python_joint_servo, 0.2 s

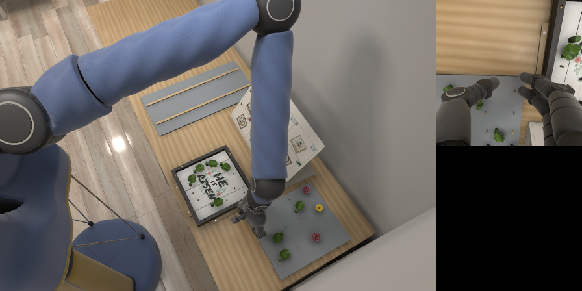R joints 133 66 102 119 37 -7 70, -32 -745 72, 1 2 -100, 94 34 2, 37, tips 0 -31 177, 15 29 178, -15 29 178. Torso joints 849. Base. Camera -342 -615 1187, 50 -3 -87, -9 -100 -2
arm.servo_j([2.314, 1.159, 1.781, 2.080, 0.650, -0.119, 1.227])
arm.gripper.move(0.037)
arm.move_thumb(0.000, -0.031, 0.177)
arm.move_index(0.015, 0.029, 0.178)
arm.move_middle(-0.015, 0.029, 0.178)
torso.move(0.849)
base.move(0.000, 0.000, 0.000)

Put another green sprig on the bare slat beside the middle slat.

arm.servo_j([2.268, 1.212, 1.725, 1.961, 0.744, -0.047, 0.934])
base.move(0.000, 0.000, -0.001)
